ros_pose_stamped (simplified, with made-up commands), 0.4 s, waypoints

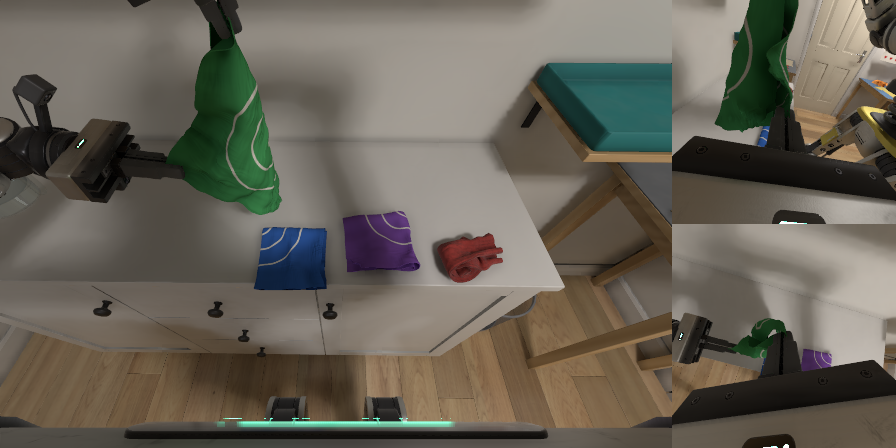R 430 108 1185, 61 7 -79, 41 -88 23, 2. L 402 224 1017, 1 -98 -17, -100 -1 0, 2. Base. Head 0 54. Camera 113 0 1286, 58 0 -81, 0 -100 0
right_pose: {position: {x: 0.4299, y: 0.1077, z: 1.1847}, orientation: {x: 0.916, y: 0.238, z: 0.321, w: 0.043}}
right_gripper: {position: 0.0019}
left_pose: {position: {x: 0.4022, y: 0.2240, z: 1.0173}, orientation: {x: 0.544, y: -0.539, z: 0.458, w: 0.452}}
left_gripper: {position: 0.0019}
base: {forward: 0.0000, left: 0.0000, turn_left: 0.000}
head: {pan: 0.000, tilt: 0.948}

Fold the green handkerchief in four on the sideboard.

right_pose: {position: {x: 0.4288, y: 0.1096, z: 1.1855}, orientation: {x: 0.918, y: 0.225, z: 0.324, w: 0.032}}
right_gripper: {position: 0.0000}
left_pose: {position: {x: 0.4008, y: 0.2262, z: 1.0183}, orientation: {x: 0.545, y: -0.540, z: 0.456, w: 0.451}}
left_gripper: {position: 0.0002}
